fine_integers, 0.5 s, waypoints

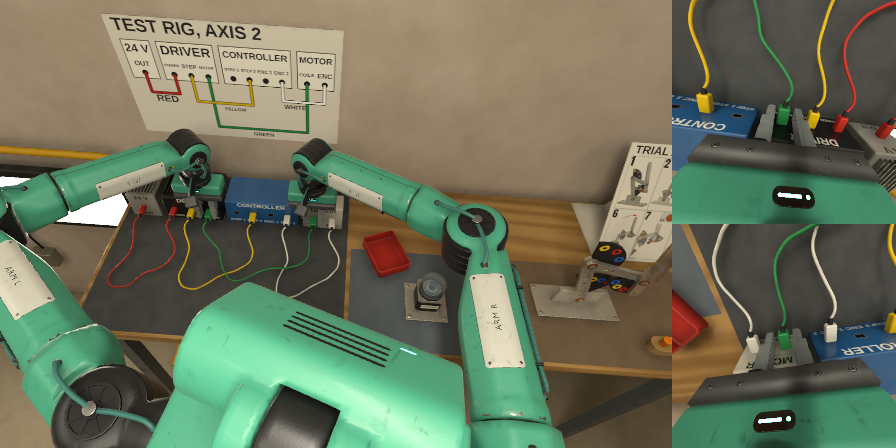R 631 157 54, -1 0 -100, -19 98 0, 26. L 582 420 55, -1 1 -100, -19 98 1, 26. Base. Camera 12 -21 863, 61 12 -79, 24 -97 4
63113,15705,5416,2984,-31223,-3,2592,58194,42025,5463,3007,-31198,-124,2592,0,0,0

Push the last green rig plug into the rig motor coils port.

56376,12497,14264,2963,-31244,5,6592,50641,42514,14219,3019,-31233,-102,6592,-19,-8,1
